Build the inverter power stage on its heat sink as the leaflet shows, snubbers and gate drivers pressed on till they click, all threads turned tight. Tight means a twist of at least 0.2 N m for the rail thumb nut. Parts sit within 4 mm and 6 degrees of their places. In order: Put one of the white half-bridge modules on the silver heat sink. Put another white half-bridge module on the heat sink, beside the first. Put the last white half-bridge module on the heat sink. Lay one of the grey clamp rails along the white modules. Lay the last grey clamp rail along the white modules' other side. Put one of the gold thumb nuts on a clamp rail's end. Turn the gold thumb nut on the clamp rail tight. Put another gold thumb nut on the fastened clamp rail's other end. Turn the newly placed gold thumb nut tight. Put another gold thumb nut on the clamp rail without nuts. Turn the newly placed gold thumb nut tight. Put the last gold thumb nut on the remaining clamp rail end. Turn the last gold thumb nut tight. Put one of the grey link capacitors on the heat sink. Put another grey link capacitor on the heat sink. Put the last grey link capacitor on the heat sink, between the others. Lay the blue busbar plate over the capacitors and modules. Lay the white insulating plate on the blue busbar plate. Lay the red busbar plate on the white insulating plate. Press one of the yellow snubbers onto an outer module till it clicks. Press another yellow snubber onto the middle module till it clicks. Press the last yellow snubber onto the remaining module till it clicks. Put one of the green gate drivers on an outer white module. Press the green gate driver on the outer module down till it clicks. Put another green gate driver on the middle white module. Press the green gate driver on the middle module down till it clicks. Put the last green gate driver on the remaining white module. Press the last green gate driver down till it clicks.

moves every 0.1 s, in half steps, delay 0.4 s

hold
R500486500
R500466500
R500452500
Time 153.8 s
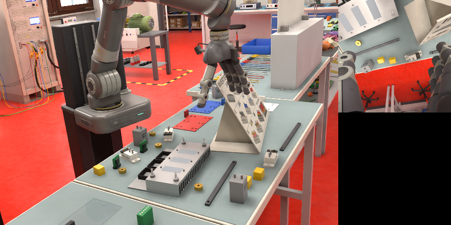C519 R537586537500600500576500564152t500408676i530590678m500590678r470590678e456503593

R500450500
R498464499
R498484499
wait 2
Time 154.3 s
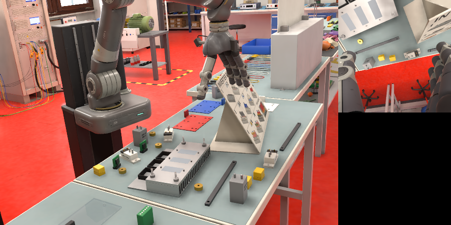C519 R537577537500600500576500564152t500408676i530590678m500590678r470590678e456502593

hold
R500494500
R500482500e500482500
R500466500e500464500
R500452500e500456500
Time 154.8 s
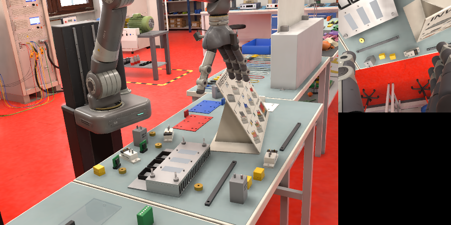C519 R537575536500600500576500564152t500408676i530590678m500590678r470590678e456502593

R500448500e500458500
R500454500e500460500
R500462500e500460500
R500466500e500460500
R500474500e500462500
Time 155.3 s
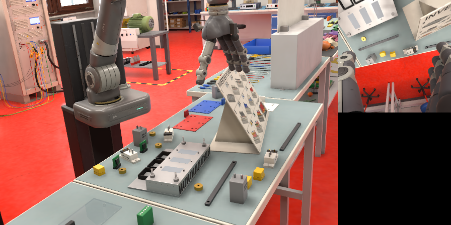C519 R537564536500600500577500564152t500408676i530590678m500590678r470590678e456494593

hold
hold
hold
hold
hold
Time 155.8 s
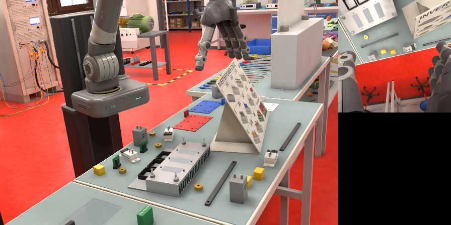C519 R537557536500600500576500564152t500408676i530590678m500590678r470590678e456484593

hold
B500500495
B500500487
B500500478
R497500498 B500500470
B500500462
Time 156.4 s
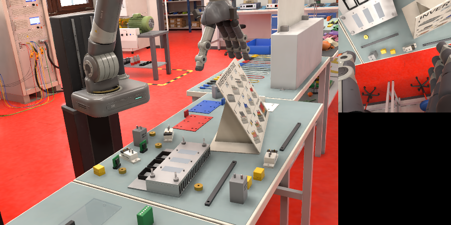C519 R537557536500600500577500564152t500408676i530590678m500590678r470590678e456484593

B500500455
B500500448
B500500442
R498500499 B500500436
B500500432
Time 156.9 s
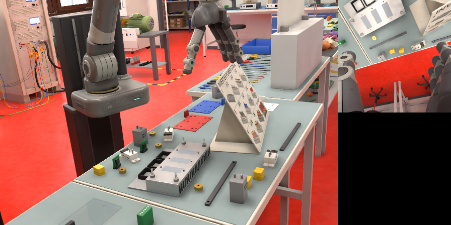C519 R525557524500600500583500556152t500408676i530590678m500590678r470590678e450484589

B500500428
R498498499 B500500424
B500500421
B500500421
B500500421
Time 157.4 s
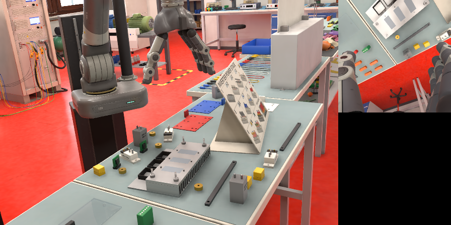C519 R495557500500600500594500534152t500408676i530590678m500590678r470590678e438484582

B500500421
B500500421
B500500424
B500500427
B500500431
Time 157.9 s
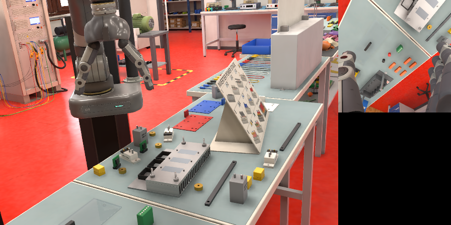C519 R450557483500600500600500504152t500408676i530590678m500590678r470590678e421484577

B500500436
B500500442
R502500501 B500500448
B500500454
B500500461
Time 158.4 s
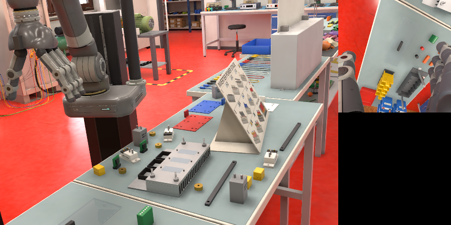C519 R406557479500600500597500475152t500408676i530590678m500590678r470590678e405484578

R503500499 B500500469
B500500478
B500500486
R503500499
B493500499
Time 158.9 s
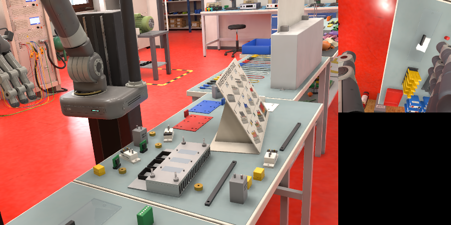C519 R378557484500600500591500458152t500408676i530590678m500590678r470590678e396484581

B480500500
B465500500
B454500500
B447500500
B444500500
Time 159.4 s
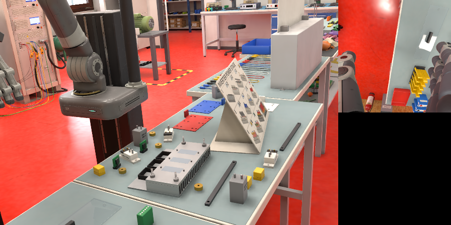C519 R374557486500600500589500455152t500408676i530590678m500590678r470590678e396484585

B445500500
B451500500
R498500499 B461500500
B474500500
B489500501
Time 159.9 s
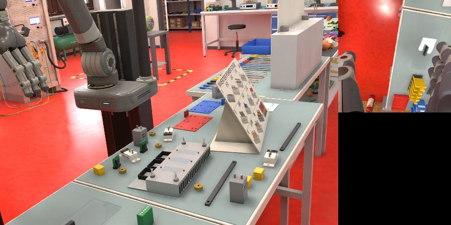C519 R387557512500600500589500455152t500408676i530590678m500590678r470590678e409484611

B499500505
B501500514
B500500524
R505496503 B500500535
R503500499 B500500544
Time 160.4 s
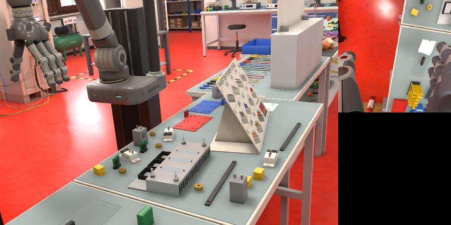C519 R394556526500600499589500455152t500408676i530590678m500590678r470590678e415484622

R502502497 B500500552
B500500559
B500500566
R502500501 B500500570
B500500574
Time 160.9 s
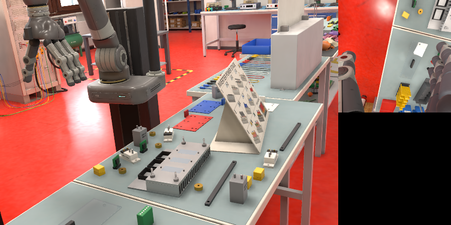C519 R413557521500600500594500467152t500408676i530590678m500590678r470590678e423484619

B500500576
B500500577
B500500577
B500500575
B500500570
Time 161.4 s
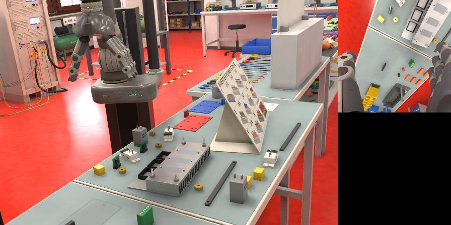C519 R455557520500600500600500493152t500408676i530590678m500590678r470590678e438484617

B500500566
B500500560
B500500553
R498500499 B500500544
B500500535
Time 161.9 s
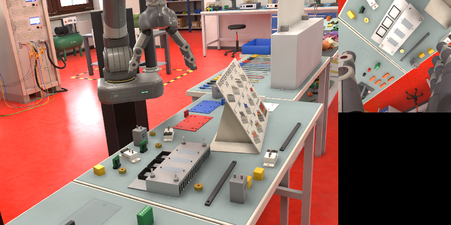C519 R498557532500600500598500522152t500408676i530590678m500590678r470590678e454484620

B500500526
R497500498 B500500516
hold
hold
hold
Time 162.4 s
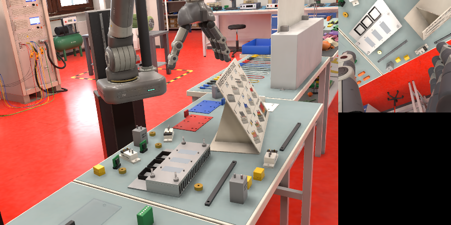C519 R522557545500600500592500538152t500408676i530590678m500590678r470590678e463484624

hold
hold
Ri500503499r500503499
Ri500513494r500513494
Ri500520490r500520490
